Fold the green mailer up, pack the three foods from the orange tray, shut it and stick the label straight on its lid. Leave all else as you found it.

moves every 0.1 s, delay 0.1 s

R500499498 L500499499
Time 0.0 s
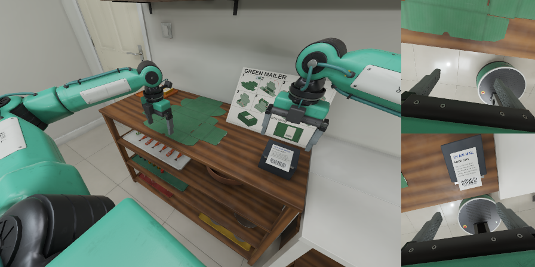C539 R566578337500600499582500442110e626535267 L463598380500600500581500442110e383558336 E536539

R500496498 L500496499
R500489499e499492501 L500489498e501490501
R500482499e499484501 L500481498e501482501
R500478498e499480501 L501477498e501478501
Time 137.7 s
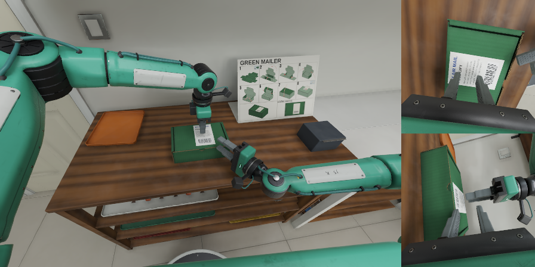C545 R525608347429505570500400506035e652576294 L507610365499600506512506401032e426530324 E495545

R537480507497488501500 L501504480504500500500
R533481506497489500512 L500510489
R528485506497491500500 L499513495
R520491504498494500500 L499508498
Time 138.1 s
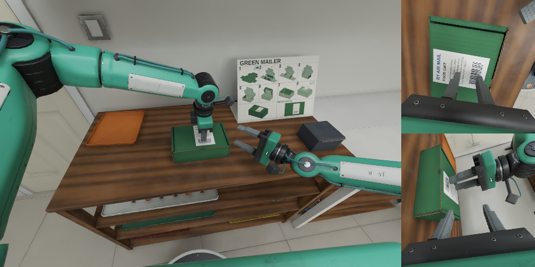C545 R540600350419507558499401511060e662569274 L507614360499600509512509401032e425529324 E495545

R515492503498495500500 L499504499
R513492502498496500500 L499503499
R513491502499496500500 L499504499
R511493501499496501500 L500504499499500500500
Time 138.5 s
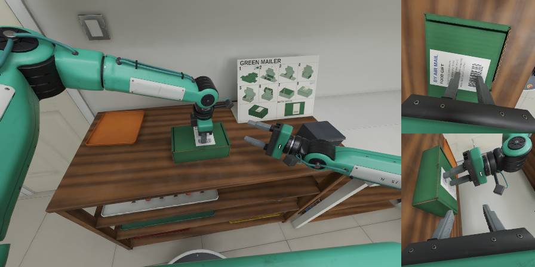C545 R546598352416508553498401513060e664567269 L507615360499600509512509401032e425530324 E495545

R506496501
L500504499496500499500
R499499499 L500504499491500498500
L500503499488500498500
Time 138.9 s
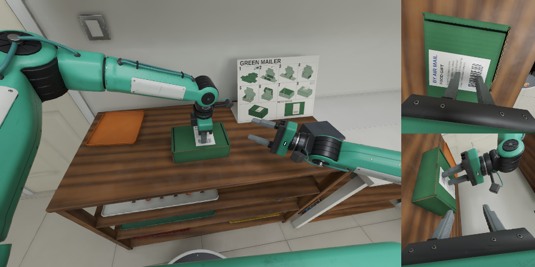C545 R549597352414508551499401514060e665565267 L507616360500600502512502401032e425533325 E495545

hold
hold
L496486498502500500504e497489496
L489469497504500500518e489478491
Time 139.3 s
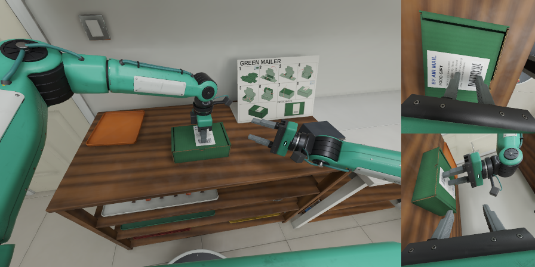C545 R549597352414508551499401514060e665565267 L507614359500600497512497401036e425533325 E495545

L476465494504500500500e476477487
L463472490502500500515e465484485
L456478490e461489484
L456479491499500500515e462490482
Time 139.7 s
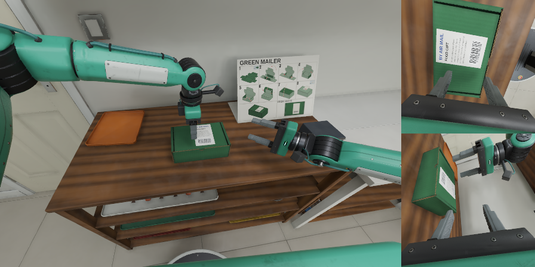C545 R549596352414508551499401514060e665565267 L493601356500600501512501401065e411525318 E495545

L457479490e464492481
L461481490e466494481
L475488494
L490496497
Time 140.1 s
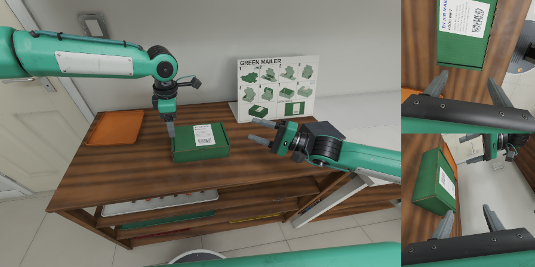C545 R549596352414508551499401513060e665565267 L478594353500600500512500401080e397522310 E495545

hold
hold
hold
hold
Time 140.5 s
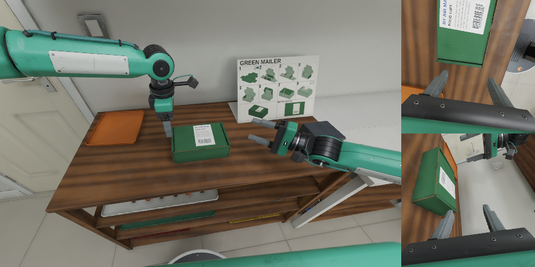C545 R549597352414508551499401514060e665565267 L478594353500600500512500401080e397522310 E495545

hold
hold
hold
hold
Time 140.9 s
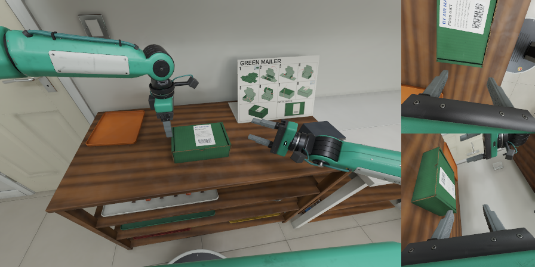C545 R549597352414508551499401514060e665565267 L478594353500600500512500401080e397522310 E495545

hold
hold
hold
